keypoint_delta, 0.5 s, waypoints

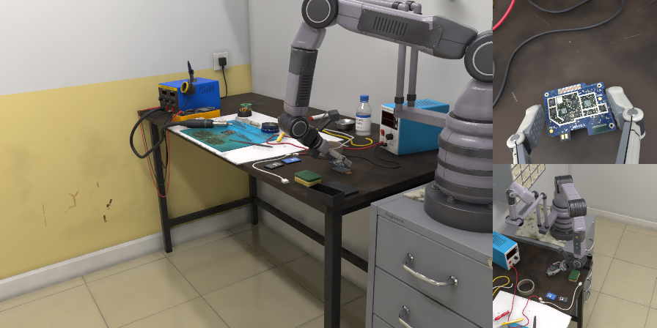R 233 425 1208, 65 64 40, 52 1 -86, 57. Camera 1208, -2 33 94, 100 5 0

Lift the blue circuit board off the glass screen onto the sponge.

R420488437504500492495500508
